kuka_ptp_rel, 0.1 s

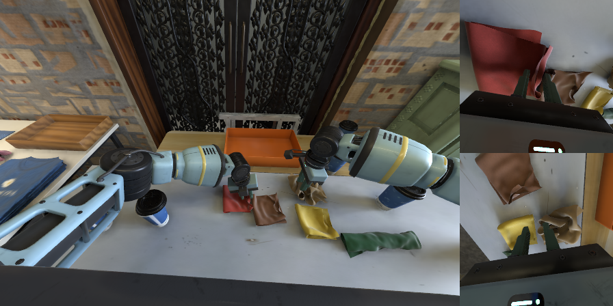R joints 98 46 -91 97 81 -82 -38, 502 -251 139, 0 0 -100, 100 -1 0, 28. L joints 93 4 -106 68 85 -57 69, 501 -50 29, 1 -22 -97, 6 -97 22, 28. Torso joints 461. Base. Head 3 45. Camera 161 4 630, 71 4 -71, 5 -100 0

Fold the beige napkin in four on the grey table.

R: PTP_REL {A1 -0.02, A2 0.03, A3 0.00, A4 -0.02, A5 0.01, A6 0.03, A7 -0.05}
L: PTP_REL {A1 -0.88, A2 1.36, A3 1.11, A4 0.94, A5 0.30, A6 2.10, A7 -1.21}
